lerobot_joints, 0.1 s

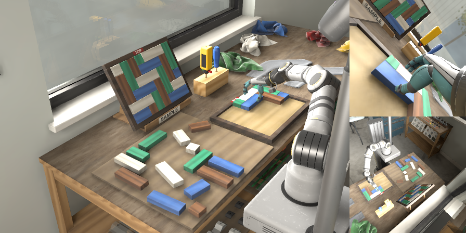R joints 78 64 44 61 12 36 -74, 505 -429 54, 26 -2 -96, 96 1 26, 51, tips 13 7 105, 18 71 105, 3 71 105. Torso joints 481. Base. Camera -294 1040 959, 55 -65 -52, -78 -63 -3
{"j1.pos": 78.5, "j2.pos": 64.4, "j3.pos": 44.1, "j4.pos": 60.7, "j5.pos": 11.6, "j6.pos": 36.3, "j7.pos": -74.0, "grip.pos": 64, "thumb_x.pos": 12.6, "thumb_y.pos": 7.0, "thumb_z.pos": 104.7, "index_x.pos": 18.1, "index_y.pos": 70.9, "index_z.pos": 105.1, "middle_x.pos": 3.5, "middle_y.pos": 70.7, "middle_z.pos": 105.1, "t1.pos": 481.1, "forward.pos": 0.0, "left.pos": 0.0, "turn_left.pos": 0.0}

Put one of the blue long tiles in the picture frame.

{"j1.pos": 78.7, "j2.pos": 57.8, "j3.pos": 45.8, "j4.pos": 67.7, "j5.pos": 11.1, "j6.pos": 38.1, "j7.pos": -73.9, "grip.pos": 64, "thumb_x.pos": 12.0, "thumb_y.pos": 7.0, "thumb_z.pos": 104.7, "index_x.pos": 18.0, "index_y.pos": 71.1, "index_z.pos": 105.1, "middle_x.pos": 3.5, "middle_y.pos": 71.3, "middle_z.pos": 105.1, "t1.pos": 481.1, "forward.pos": 0.0, "left.pos": 0.1, "turn_left.pos": 0.0}
